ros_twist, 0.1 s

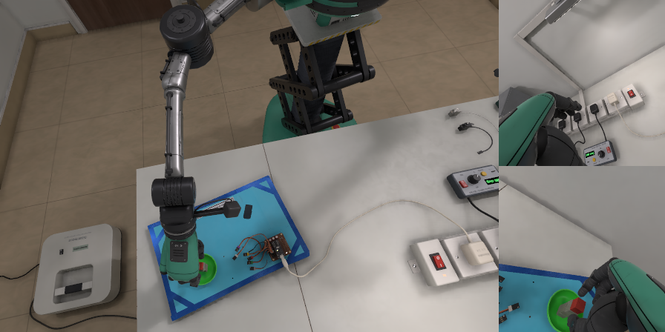R 566 -651 79, 1 -1 -100, 90 -43 1, 17, tips 15 25 124, 15 69 126, 7 45 67, -10 41 60, -22 41 54. L 564 -20 342, 0 0 -100, -100 0 0, 96, tips 15 12 123, 21 -106 124, 4 -106 125, -13 -107 122, -28 -104 102. Base. Camera 665 -532 687, -42 12 -90, 37 93 -5

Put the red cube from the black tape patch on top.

right_twist: {linear: {x: 0.000, y: 0.000, z: 0.000}, angular: {x: 0.00, y: 0.00, z: 0.00}}
right_gripper: {position: 0.017}
right_thumb: {thumb_x: 0.000, thumb_y: 0.000, thumb_z: 0.000}
right_index: {index_x: 0.000, index_y: 0.000, index_z: 0.000}
right_middle: {middle_x: 0.000, middle_y: 0.000, middle_z: 0.000}
right_ring: {ring_x: 0.000, ring_y: -0.011, ring_z: 0.014}
right_little: {little_x: 0.001, little_y: 0.004, little_z: 0.015}
left_twist: {linear: {x: 0.000, y: 0.000, z: 0.000}, angular: {x: 0.00, y: 0.00, z: 0.00}}
left_gripper: {position: 0.096}
left_thumb: {thumb_x: 0.000, thumb_y: 0.000, thumb_z: 0.000}
left_index: {index_x: 0.000, index_y: 0.000, index_z: 0.000}
left_middle: {middle_x: 0.000, middle_y: 0.000, middle_z: 0.000}
left_ring: {ring_x: 0.000, ring_y: 0.000, ring_z: 0.000}
left_little: {little_x: 0.000, little_y: 0.000, little_z: 0.000}
cmd_vel: {linear: {x: 0.000, y: 0.000}, angular: {z: 0.00}}
